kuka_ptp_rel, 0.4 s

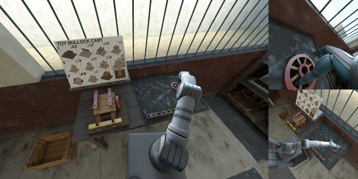R joints 27 57 0 61 -14 22 20, 631 -298 814, 5 -3 -100, 81 -58 6, 81, tips 13 -10 103, 18 89 104, 4 90 106. Torso joints 479. Base. Camera 17 156 1448, 65 -2 -76, -3 -100 0

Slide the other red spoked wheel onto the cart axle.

PTP_REL {A1 -0.20, A2 2.82, A3 -0.47, A4 -1.58, A5 0.24, A6 -0.51, A7 0.60}
